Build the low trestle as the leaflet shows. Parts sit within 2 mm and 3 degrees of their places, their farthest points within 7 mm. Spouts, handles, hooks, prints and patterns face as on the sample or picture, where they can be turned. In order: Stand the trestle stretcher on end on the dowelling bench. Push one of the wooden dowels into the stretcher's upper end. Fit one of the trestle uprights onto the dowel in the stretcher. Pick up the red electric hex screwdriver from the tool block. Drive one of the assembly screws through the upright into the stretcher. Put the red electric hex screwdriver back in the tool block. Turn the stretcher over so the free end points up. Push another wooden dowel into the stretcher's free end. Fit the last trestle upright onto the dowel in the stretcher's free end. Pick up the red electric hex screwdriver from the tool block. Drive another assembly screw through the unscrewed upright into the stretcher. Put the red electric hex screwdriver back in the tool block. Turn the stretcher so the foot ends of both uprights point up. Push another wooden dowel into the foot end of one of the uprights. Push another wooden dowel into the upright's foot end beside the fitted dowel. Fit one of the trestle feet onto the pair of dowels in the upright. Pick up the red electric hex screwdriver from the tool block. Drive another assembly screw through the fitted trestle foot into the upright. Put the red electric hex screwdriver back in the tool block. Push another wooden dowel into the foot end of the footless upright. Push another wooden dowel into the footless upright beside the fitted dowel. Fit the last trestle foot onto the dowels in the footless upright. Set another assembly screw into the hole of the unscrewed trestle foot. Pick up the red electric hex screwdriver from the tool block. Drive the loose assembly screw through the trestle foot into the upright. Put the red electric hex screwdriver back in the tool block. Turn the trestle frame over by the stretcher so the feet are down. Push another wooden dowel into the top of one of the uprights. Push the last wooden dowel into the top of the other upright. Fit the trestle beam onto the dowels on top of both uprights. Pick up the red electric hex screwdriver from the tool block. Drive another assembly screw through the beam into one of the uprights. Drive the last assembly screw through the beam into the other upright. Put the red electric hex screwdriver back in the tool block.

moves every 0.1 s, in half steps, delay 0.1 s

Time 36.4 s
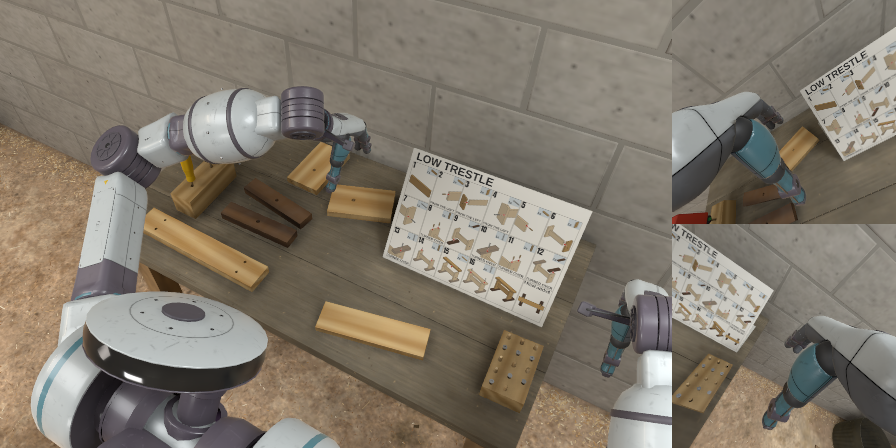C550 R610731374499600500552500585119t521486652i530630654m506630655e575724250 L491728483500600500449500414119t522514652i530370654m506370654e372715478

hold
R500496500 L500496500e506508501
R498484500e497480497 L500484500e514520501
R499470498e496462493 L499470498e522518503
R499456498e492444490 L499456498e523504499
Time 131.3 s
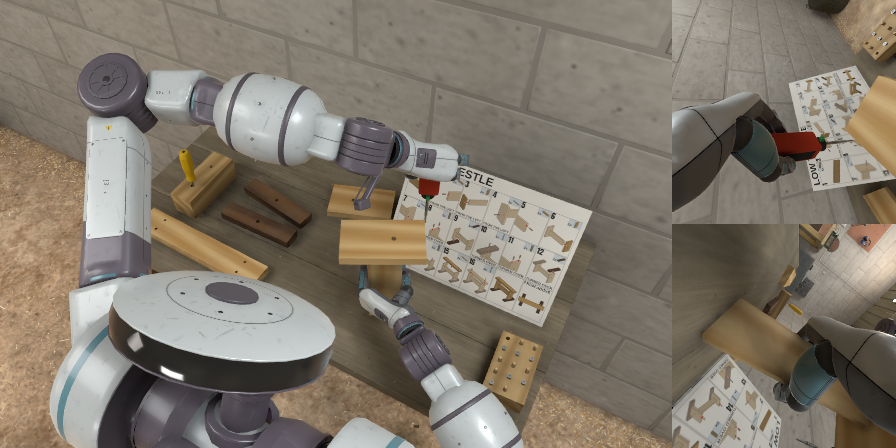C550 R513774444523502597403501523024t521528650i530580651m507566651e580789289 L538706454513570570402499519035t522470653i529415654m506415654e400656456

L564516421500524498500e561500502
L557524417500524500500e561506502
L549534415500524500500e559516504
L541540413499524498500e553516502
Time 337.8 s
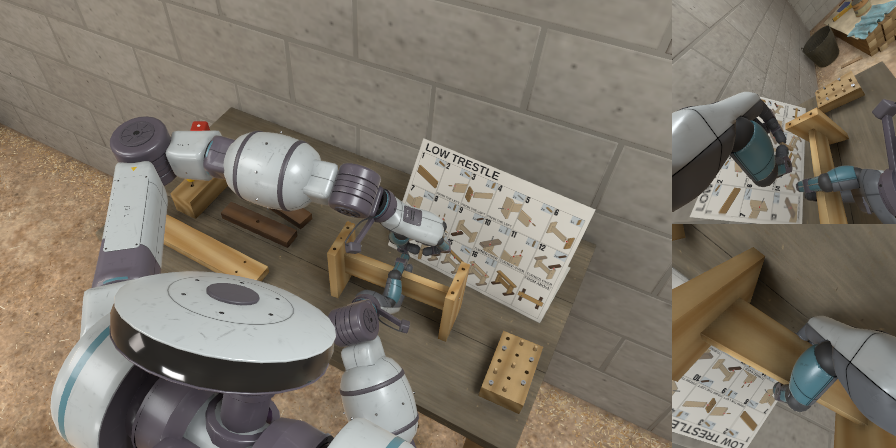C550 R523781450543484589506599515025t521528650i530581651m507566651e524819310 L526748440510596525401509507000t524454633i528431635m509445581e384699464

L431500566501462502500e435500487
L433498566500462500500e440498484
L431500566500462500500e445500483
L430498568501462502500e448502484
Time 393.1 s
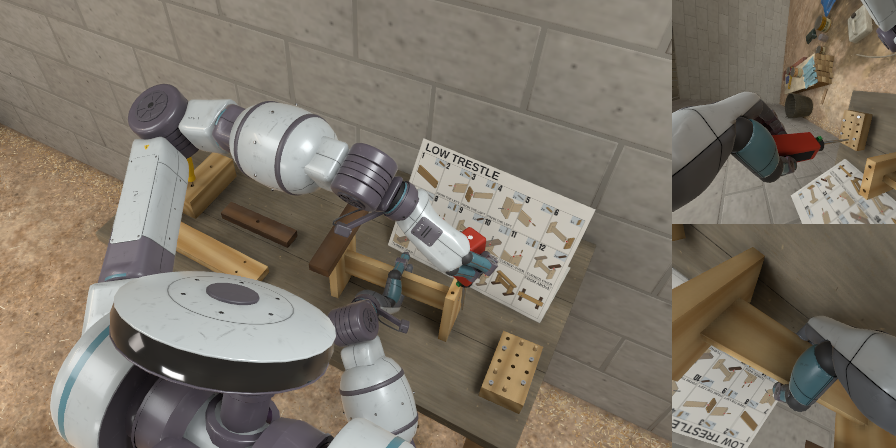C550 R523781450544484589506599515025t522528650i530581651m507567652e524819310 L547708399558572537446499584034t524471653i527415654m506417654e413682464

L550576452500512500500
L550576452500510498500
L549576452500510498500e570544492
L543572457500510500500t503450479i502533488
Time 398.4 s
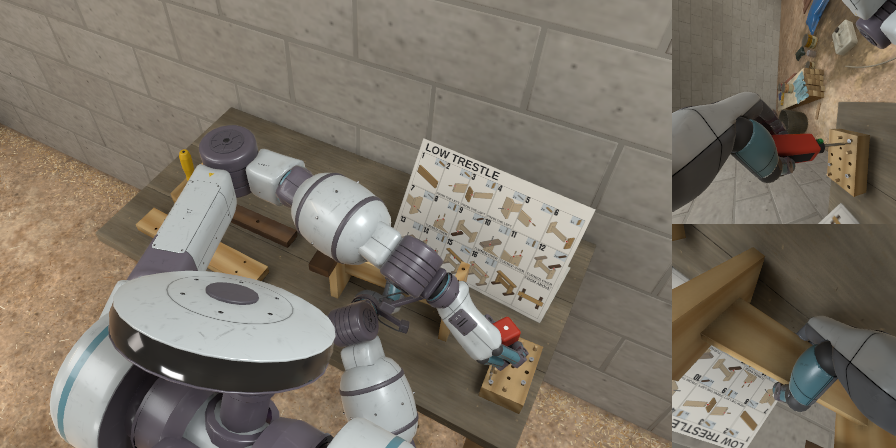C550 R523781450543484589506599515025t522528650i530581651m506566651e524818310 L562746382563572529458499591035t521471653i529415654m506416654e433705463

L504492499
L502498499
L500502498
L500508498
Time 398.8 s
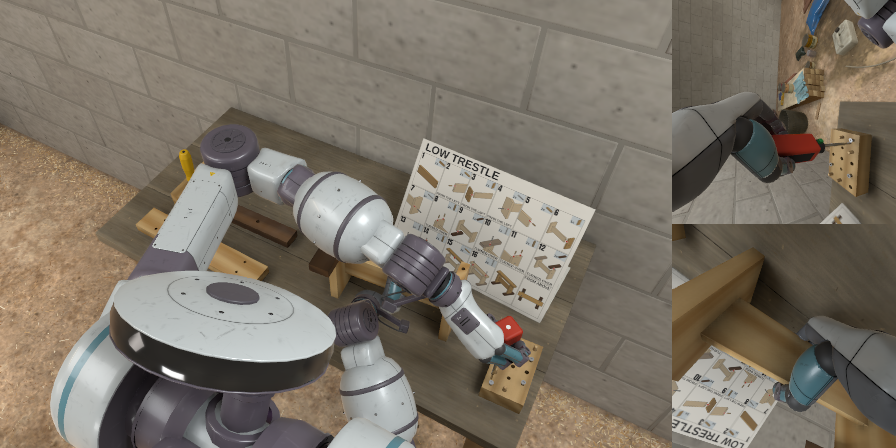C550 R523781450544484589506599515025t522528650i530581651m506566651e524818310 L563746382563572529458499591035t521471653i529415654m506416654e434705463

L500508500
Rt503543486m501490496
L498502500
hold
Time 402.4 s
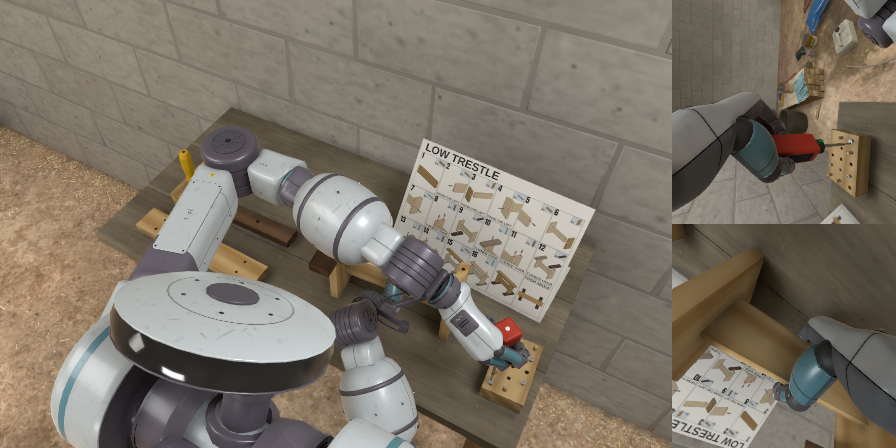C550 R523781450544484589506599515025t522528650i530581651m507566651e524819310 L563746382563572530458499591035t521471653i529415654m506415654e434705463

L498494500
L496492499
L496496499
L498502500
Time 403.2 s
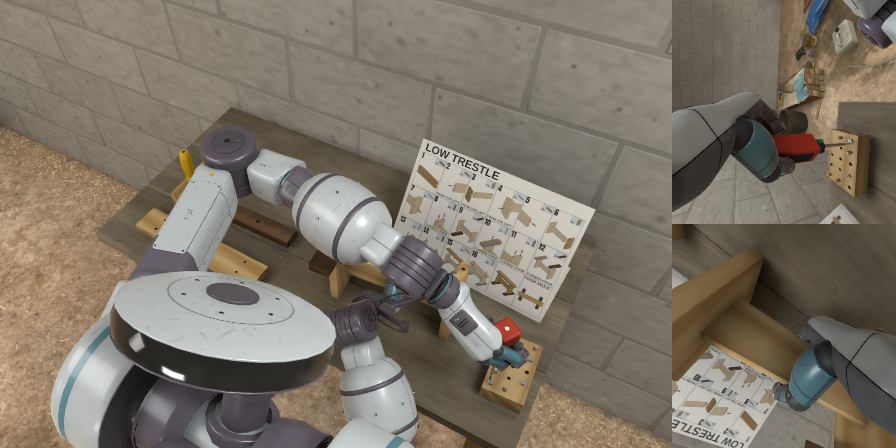C550 R523781450543484589506599515025t522528650i530581651m507566651e524819310 L562746382563572530458499591035t521471653i529415654m506415654e434705463

L503492503
L503492505
L501498502
L500502500
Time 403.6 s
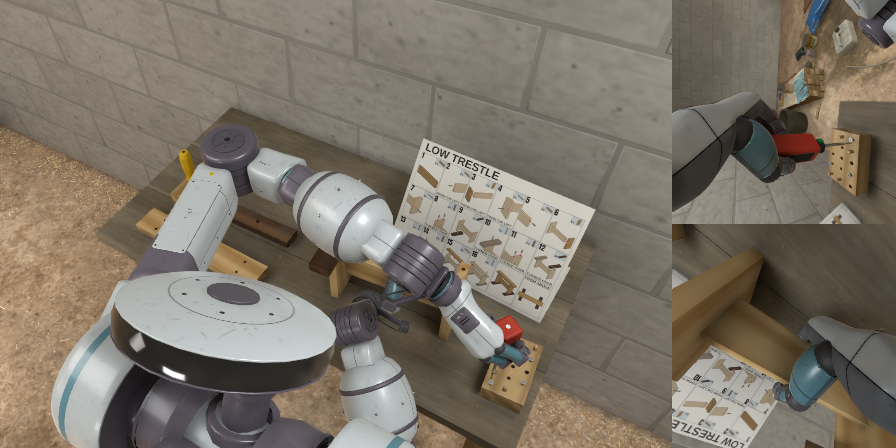C550 R523781450544484589506599515025t522528650i530581651m507566651e524819310 L563746383563572530458499591035t521471653i529415654m506416654e434704463

L498508500
L498508500
hold
hold
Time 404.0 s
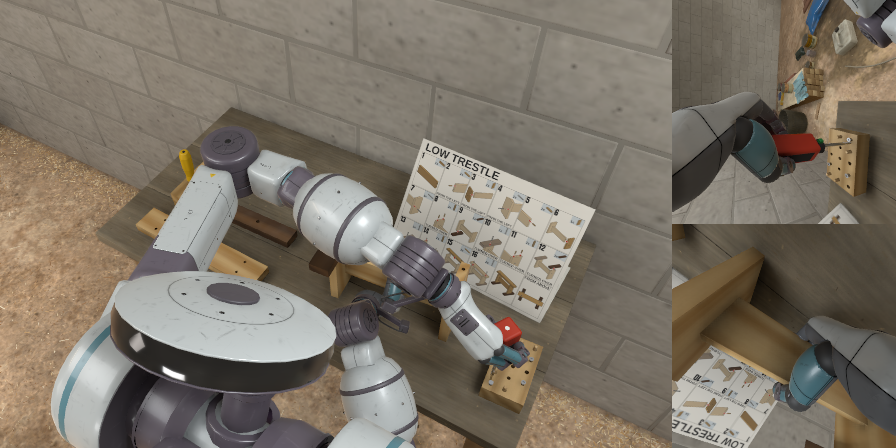C550 R523781450543484589506599515025t522528650i530581651m507566651e524819310 L563747383563572529458499591035t521471653i529415654m506416654e434706463

L500496500
hold
hold
hold
L499486498
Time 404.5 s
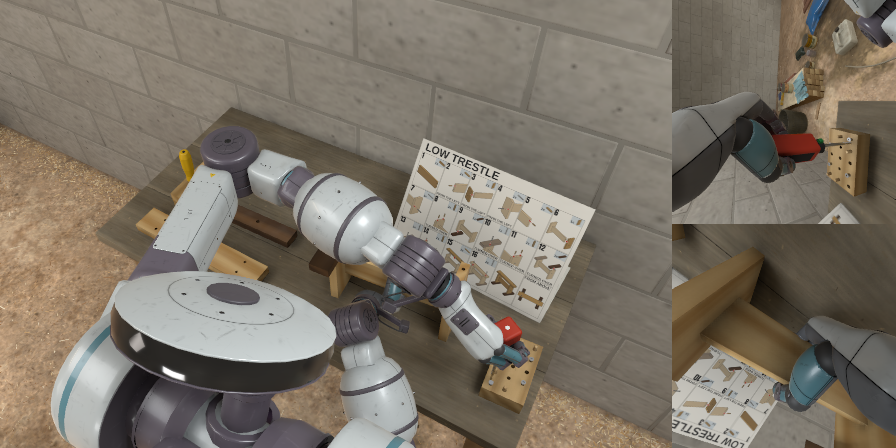C550 R523781450544484589506599515025t522528650i530581651m507566651e524819310 L563747383563572529458499591035t521471653i529415654m506416654e434705463

L499472498
L499462498t507450479e500468500
L498458500e498462500
L500452500
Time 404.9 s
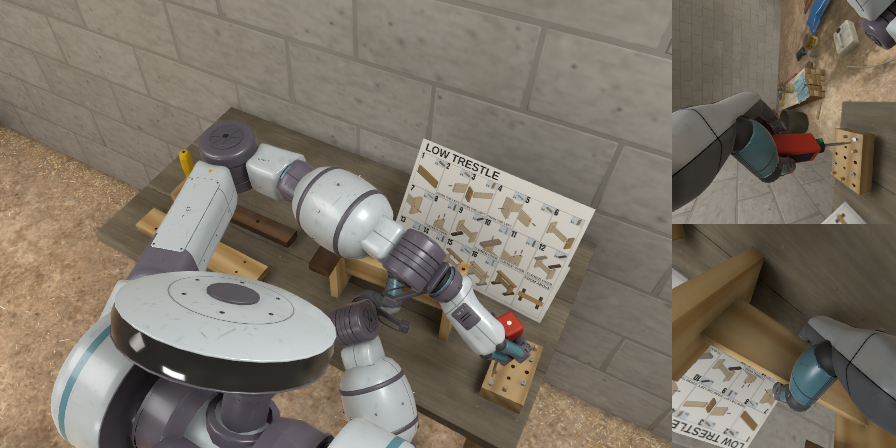C550 R523781450543484589506599515025t522528650i530581651m507566651e524818310 L563740382563572530458499591035t522471653i529415654m506416654e434700463

L500452500
L499454498
L498460500
L500476500
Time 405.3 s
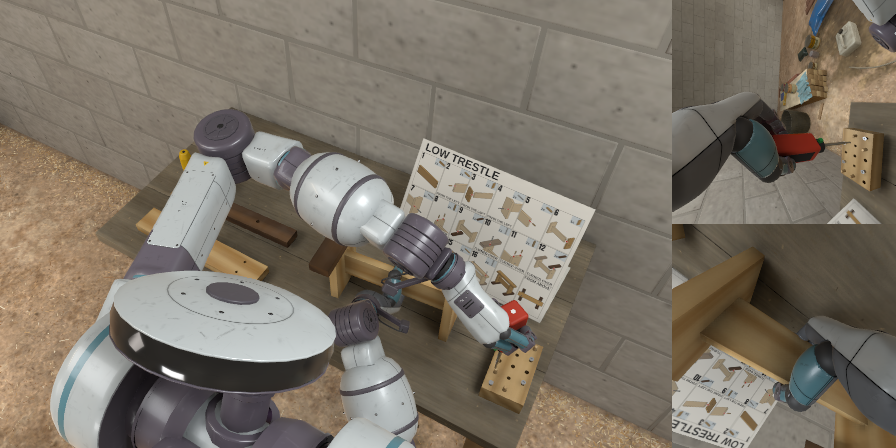C550 R523781450544484589506599515025t522528650i530581651m507566651e524818310 L563730382563572529458499591035t522471653i529415654m506416654e433693462

L500490500
hold
hold
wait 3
L500514500
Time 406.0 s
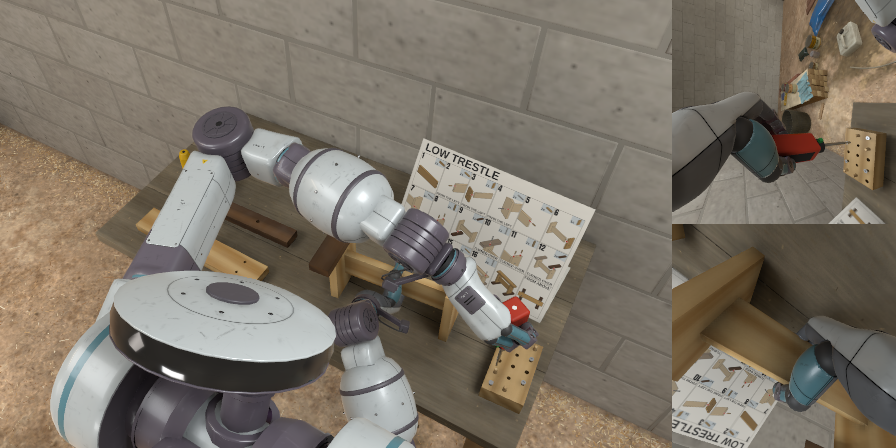C550 R523781450543484589506599515025t522528650i530581651m507566651e524818310 L563729382563572529458499591035t522471653i529415654m506416654e433693462

L502530500
L504540501
L506542501e504526501
L504538499e504524501
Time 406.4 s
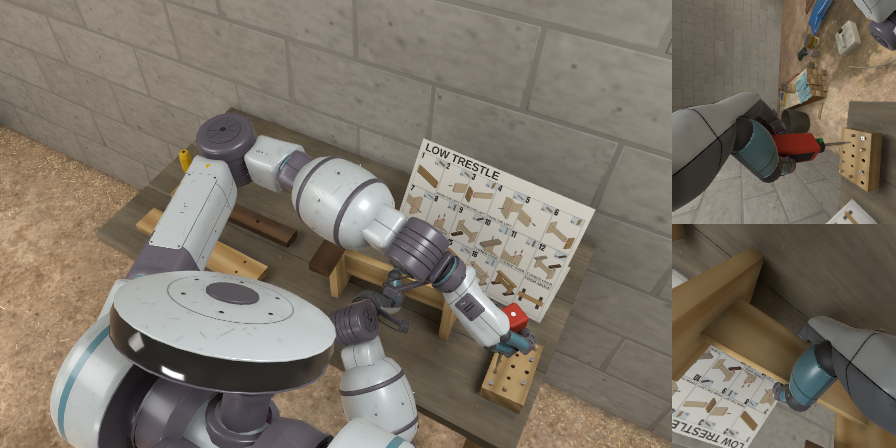C550 R523781450544484589506599515025t522528650i530581651m507566651e524818310 L564738383563572529458499591035t522471653i529415654m506416654e434698463

L502530499e502520500
L500516500e500510500
Le498502501
hold
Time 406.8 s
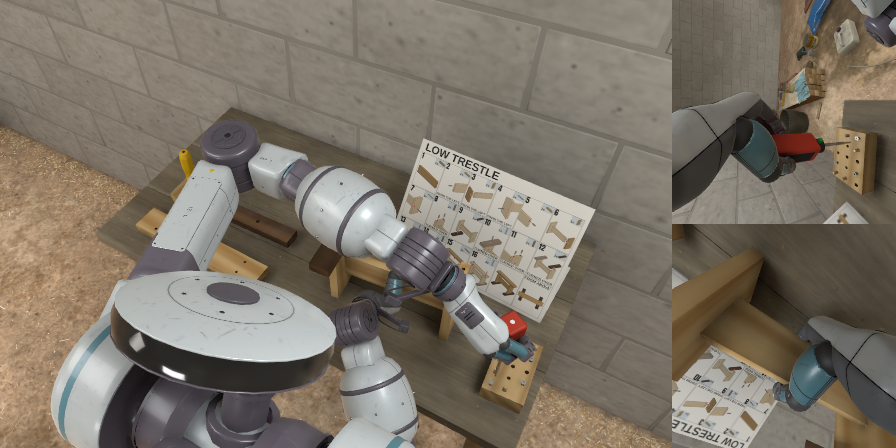C550 R523781450543484589506599515025t522528650i530581651m507566651e524819310 L564742383563572529458499591035t522471653i529415654m506416654e435701463

hold
hold
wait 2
L494506492
L489512487
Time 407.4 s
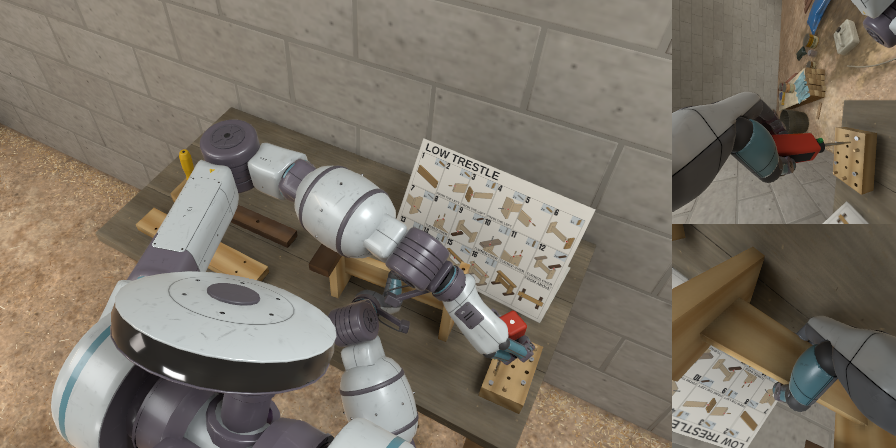C550 R523781450543484589506599515025t522528650i530581651m507566651e524819310 L564742383563572530458499591035t522471653i529415654m506416654e435702463

L490514491
L495514497
L498514500
L500510498
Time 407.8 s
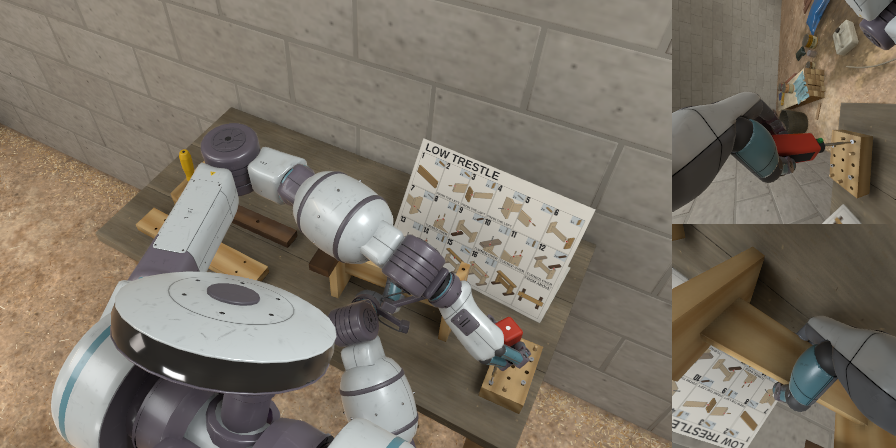C550 R523781450543484589506599515025t522528650i530581651m507566651e524819310 L563746381563572530458499591035t522471653i529415654m506416654e434705463

hold
hold
L498498500
hold
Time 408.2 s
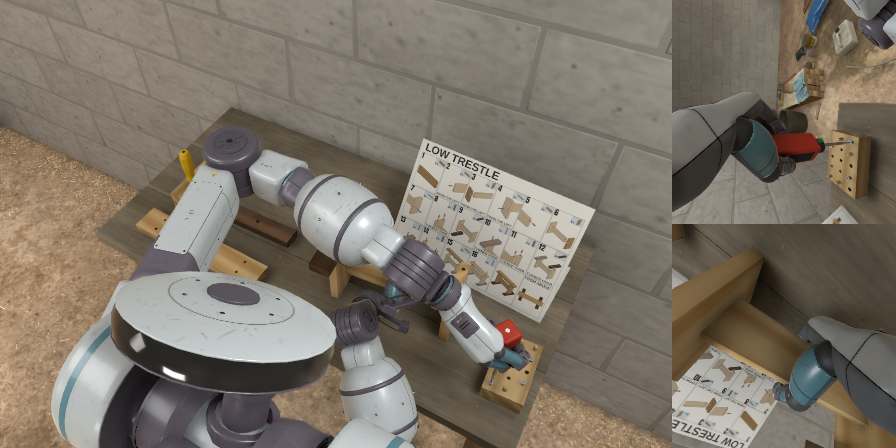C550 R523781450544484589506599515025t522528650i530581651m507566651e524819310 L563747381563572529458499591035t522471653i529415654m506416654e434705463

hold
hold
L500500500
hold
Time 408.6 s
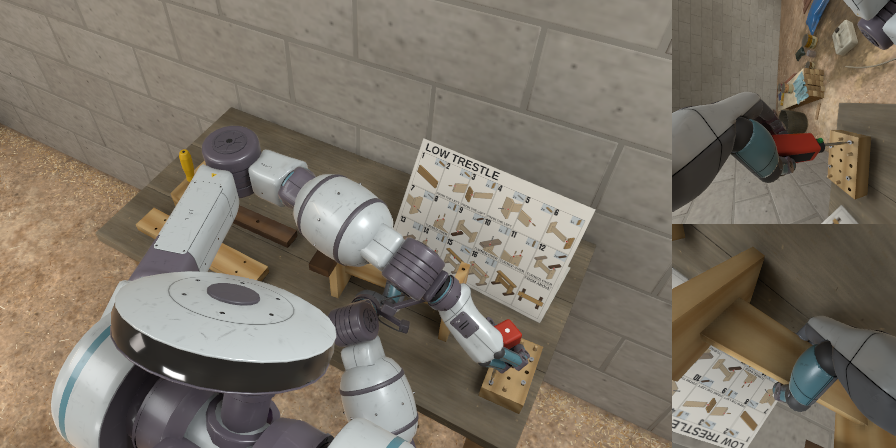C550 R523781450543484589506599515025t522528650i530581651m507566651e524819310 L563747381563572529458499591035t522471653i529415654m506416654e434705463

L498502500
hold
hold
L500500500
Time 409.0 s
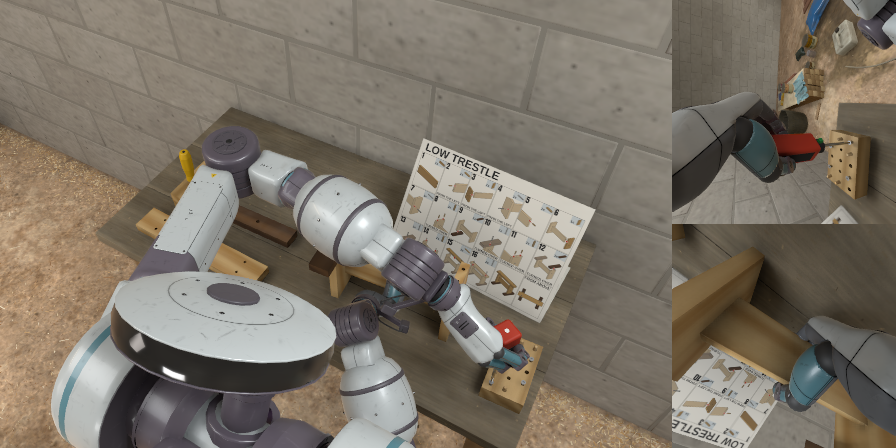C550 R523781450543484589506599515025t522528650i530581651m507566651e524819310 L563747381563572529458499591035t522471653i529415654m506416654e434705463

hold
hold
L500498500
L500494498
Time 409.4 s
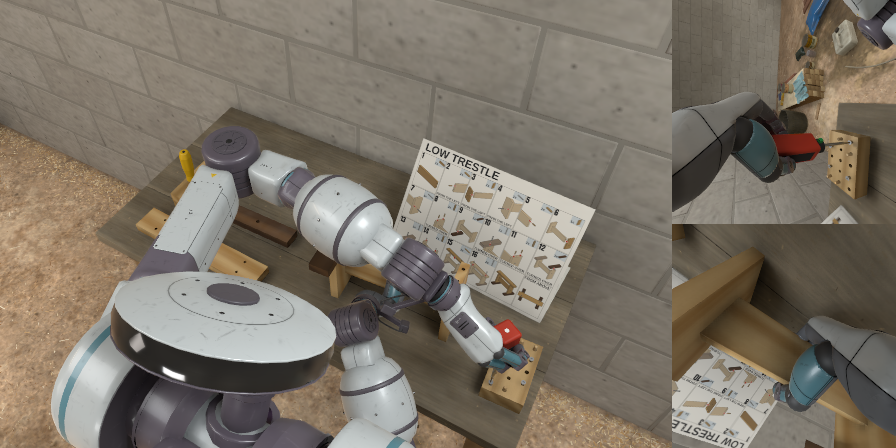C550 R523781450544484589506599515025t522528650i530581651m507566651e524819310 L563747381563572530458499591035t522471653i529415654m506416654e434705463

L502492499
hold
hold
L500502500
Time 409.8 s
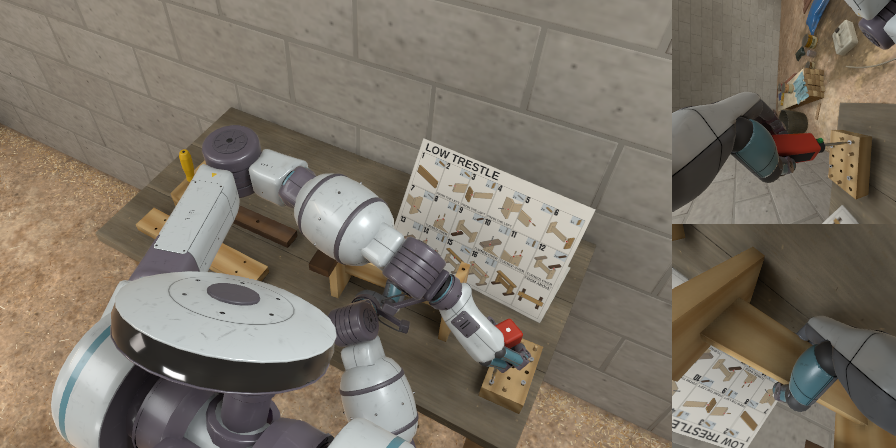C550 R523781450544484589506599515025t522528650i530581651m507566651e524819310 L563746381563572530458499591035t522471653i529415654m506416654e435705463

L500506500
L499510498
L499504498
L500502500
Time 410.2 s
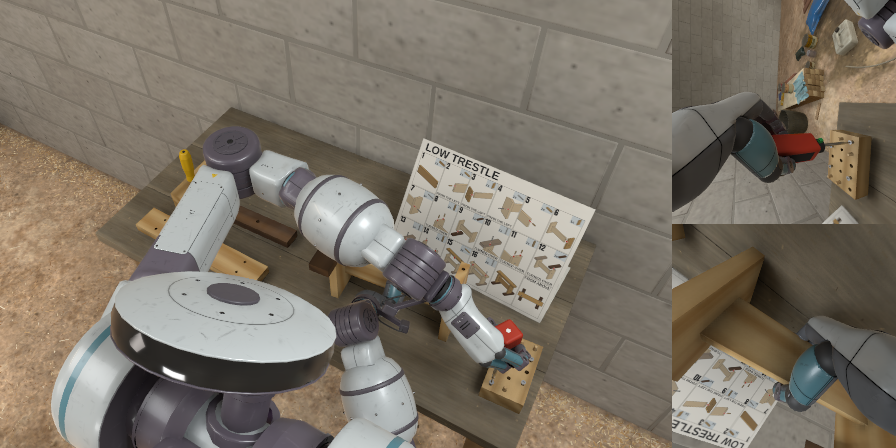C550 R523781450543484589506599515025t522528650i530581651m507566651e524819310 L563747381563572529458499591035t521471653i529415654m506416654e435706463

hold
hold
hold
hold
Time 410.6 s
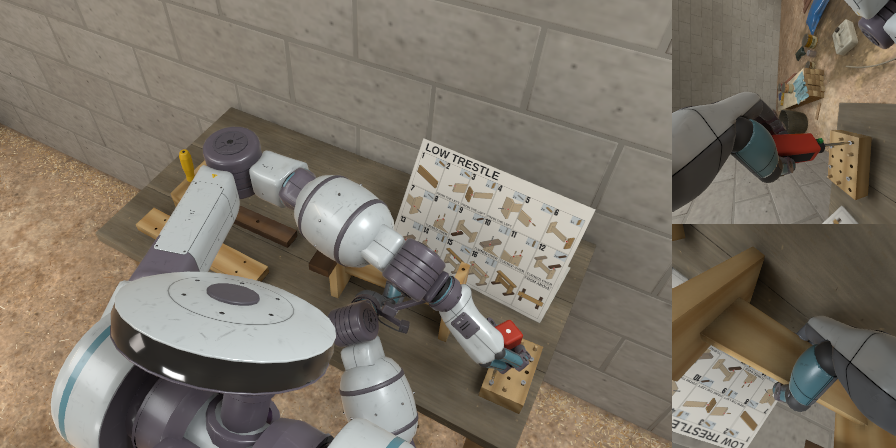C550 R523781450544484589506599515025t522528650i530581651m507566651e524819310 L563747381563572530458499591035t521471653i529415654m506416654e435706463

hold
hold
L500498500
L500494500
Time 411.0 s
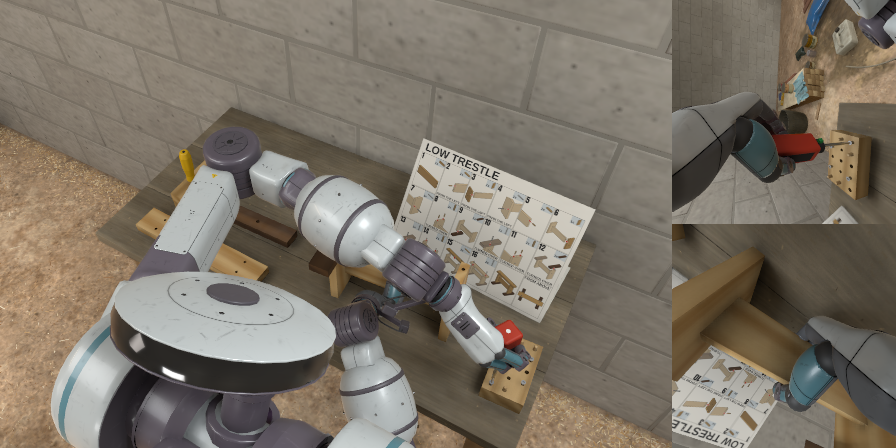C550 R523781450544484589506599515025t522528650i530581651m507566651e524819310 L563747381563572530458499591035t521471653i529415654m506416654e435706463

L500492502
L499492504
L499498504
L500502500
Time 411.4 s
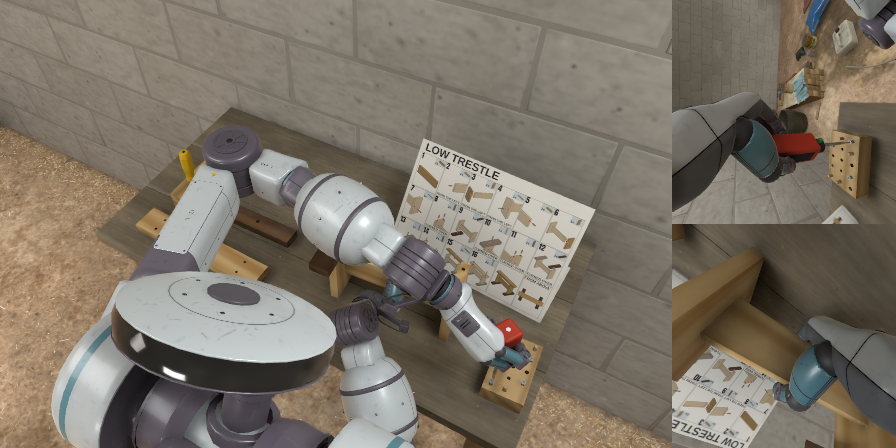C550 R523781450544484589506599515025t522528650i530581651m507566651e524819310 L563746382563572529458499591035t522471653i529415654m506416654e434705463

L499508498
L498508500
L498500500
L500494500
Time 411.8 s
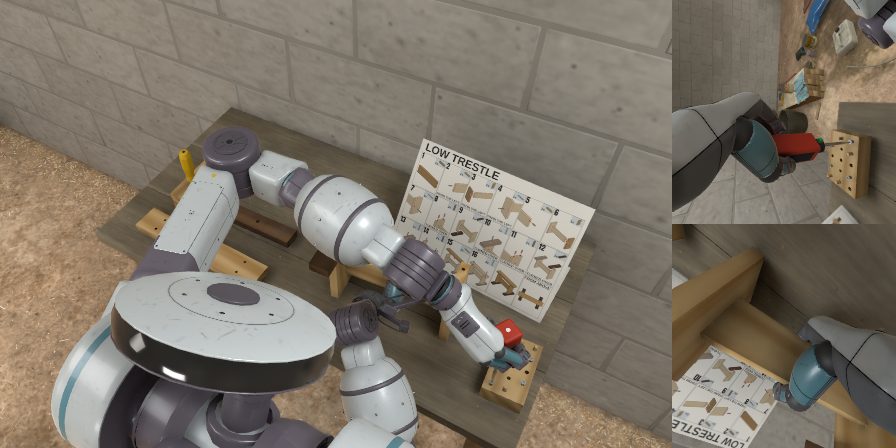C550 R523781450543484589506599515025t522528650i530581651m507566651e524819310 L563747382563572529458499591035t522471653i529415654m506416654e434706463

L501492496e502490499
L500492492t505450479m500517494e504490499
L498498491e504498499
L499504498e502504499
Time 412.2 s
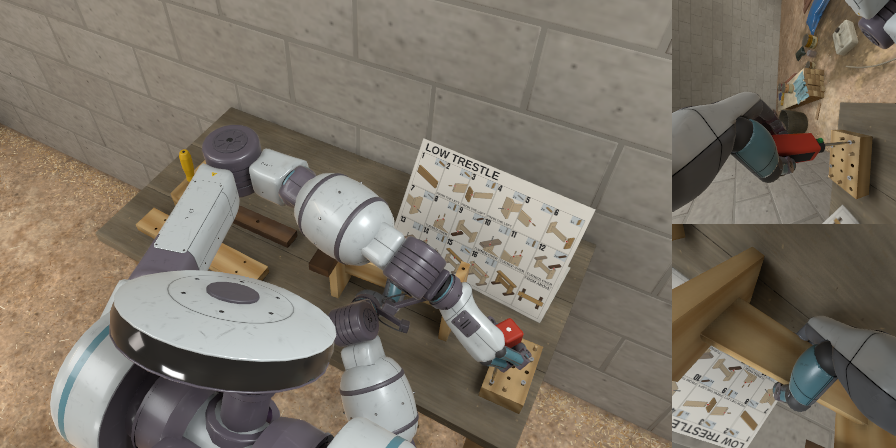C550 R523781450543484589506599515025t522528650i530581651m507566651e524818310 L563746380562572530458499591035t521471653i529415654m506415654e435705463

L500506500e498504501
L498508500
L498504500
hold
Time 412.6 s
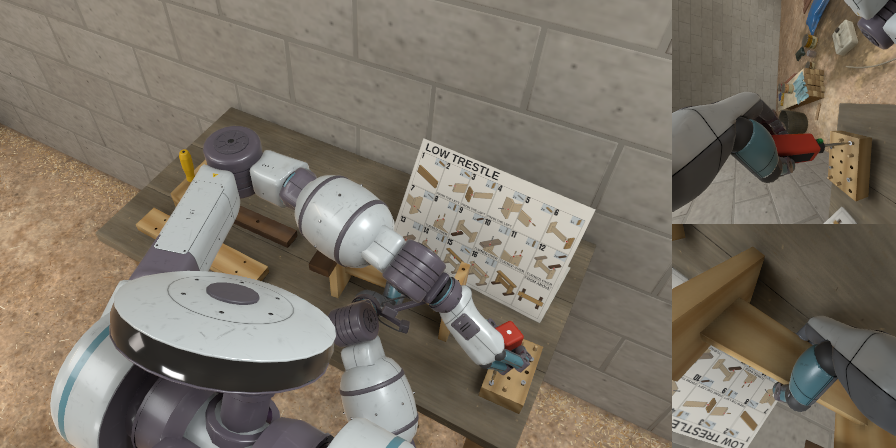C550 R523781450543484589506599515025t522528650i530581651m507566651e524818310 L563747380563572530458499591035t520470653i529415654m505415654e435705463

hold
L500502500
hold
hold
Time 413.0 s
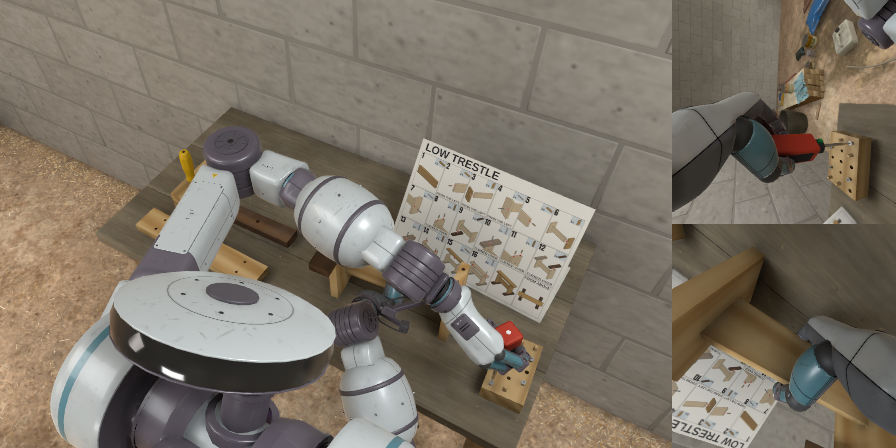C550 R523781450544484589506599515025t522528650i530581651m507566651e524818310 L563747380563572530458499591035t520470653i529415654m505415654e435705463

L500498500
L500494502
L499492504
L497492505
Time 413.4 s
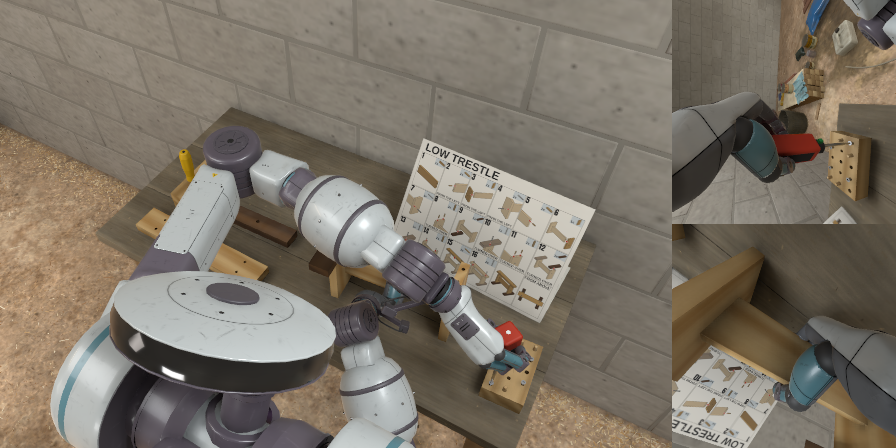C550 R523781450544484589506599515025t522528650i530581651m507566651e524818310 L563747381563572530458499591035t521471653i529415654m505415654e435705463

L497496503
L498502501
L500508500
L500508500
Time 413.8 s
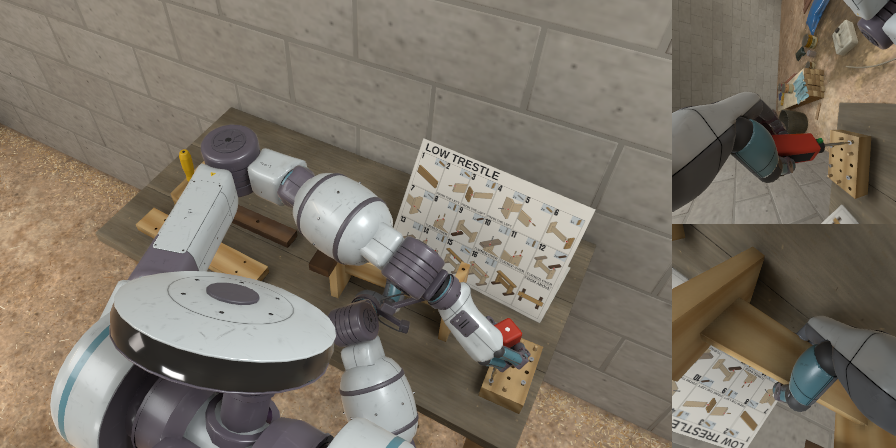C550 R523781450544484589506599515025t522528650i530581651m507566651e524818310 L563747381563572529458499591035t521471653i529415654m505415654e434705463

L498498500
L499492498
L505492497
L507494496
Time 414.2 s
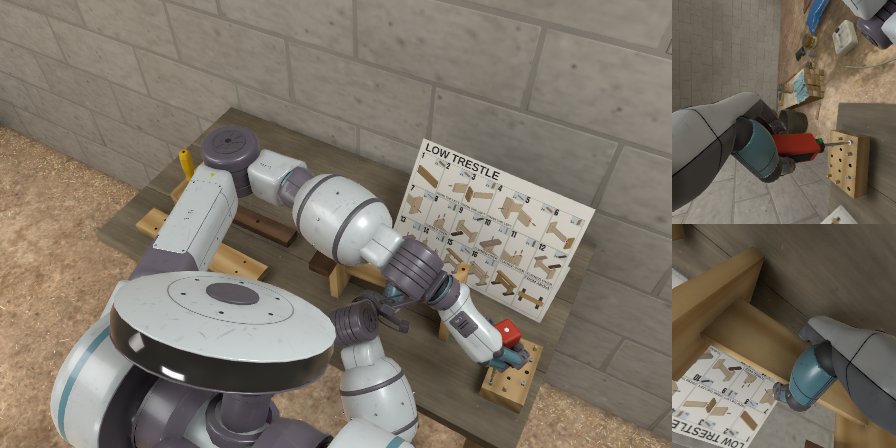C550 R523781450544484589506599515025t522528650i530581651m507566651e524818310 L563746381563572529458499591035t521471653i529415654m505415654e434705463

L505498495
L500502498
L498506500
L498508500
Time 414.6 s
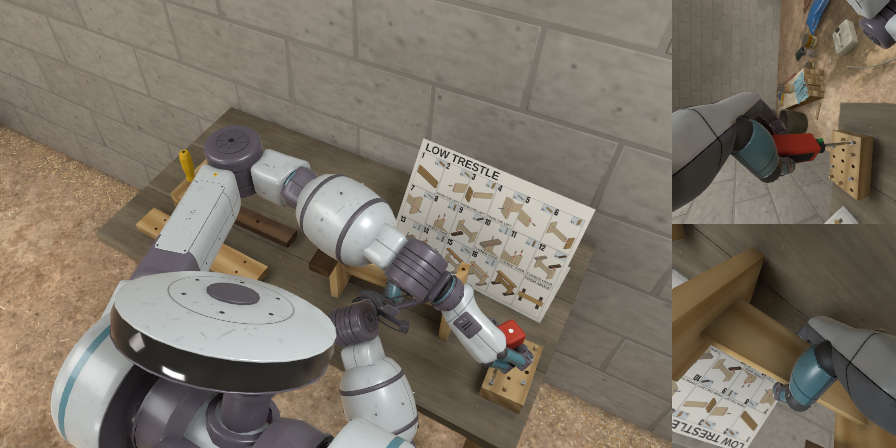C550 R523781450544484589506599515025t522528650i530581651m507566651e524818310 L564747381562572530458499591035t521471653i529415654m505415654e435705462

hold
L500502500
hold
hold
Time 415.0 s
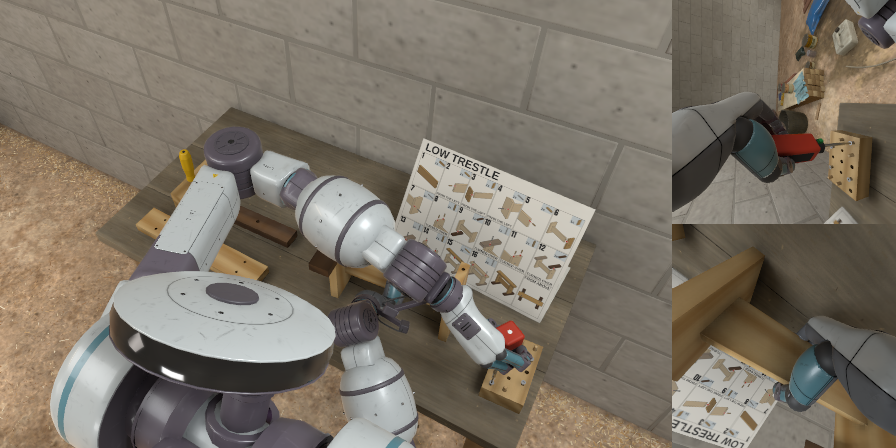C550 R523781450543484589506599515025t522528650i530581651m507566651e524818310 L564747381563572530458499591035t520470653i529415654m505415654e435705462

hold
hold
hold
L500498500
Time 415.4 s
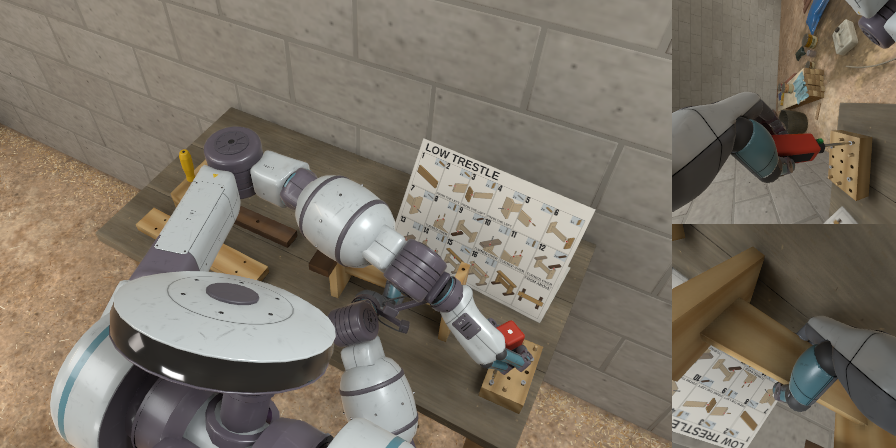C550 R523781450544484589506599515025t522528650i530581651m507566651e524818310 L564747381563572530458499591035t520470653i529415654m505415654e435705462

L500494500
L496492501
L492492500
Rt504543486i500483496
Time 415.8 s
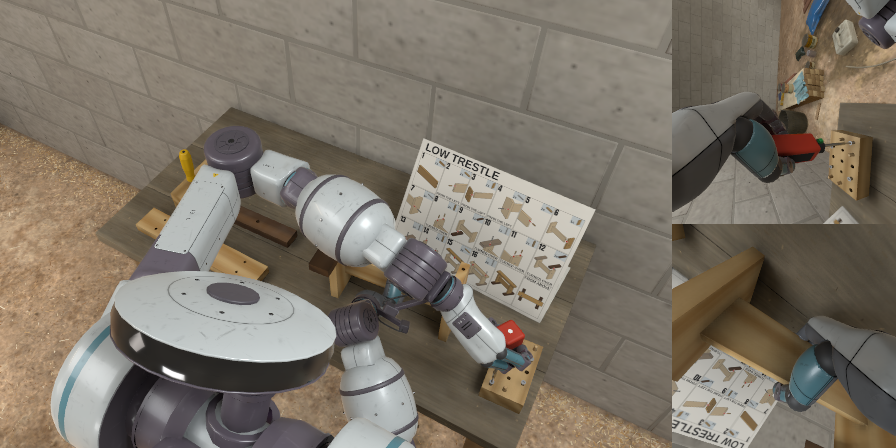C550 R523781450544484589506599515025t522528650i530581651m507566651e524818310 L563746381563572530458499591035t521470653i529415654m505415654e435705463

L498502500
L500508500
L498508500
L498498500
